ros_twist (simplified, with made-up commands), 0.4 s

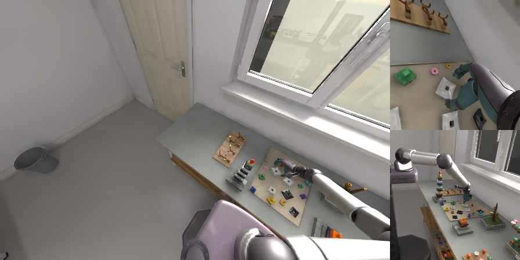R 607 -68 56, 0 0 -100, 73 69 0, 65, tips 15 7 124, 24 87 126, 6 87 125, -10 40 66, -21 39 59. Base. Camera 2 197 934, 47 37 -80, 61 -79 0

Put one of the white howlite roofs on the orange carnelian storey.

twist: {linear: {x: 0.004, y: 0.007, z: -0.078}, angular: {x: 0.00, y: 0.00, z: 0.00}}
gripper: {position: 0.065}
thumb: {thumb_x: 0.000, thumb_y: 0.000, thumb_z: 0.000}
index: {index_x: 0.000, index_y: 0.000, index_z: 0.000}
middle: {middle_x: 0.000, middle_y: 0.000, middle_z: 0.000}
ring: {ring_x: 0.000, ring_y: 0.000, ring_z: 0.000}
little: {little_x: 0.000, little_y: 0.000, little_z: 0.000}
cmd_vel: {linear: {x: 0.000, y: 0.000}, angular: {z: 0.000}}
